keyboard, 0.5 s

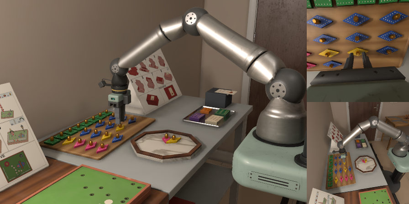R -133 479 1360, 0 100 0, 39 0 92, 26. Camera 526, 0 28 96, 100 -1 0

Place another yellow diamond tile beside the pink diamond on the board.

> f16
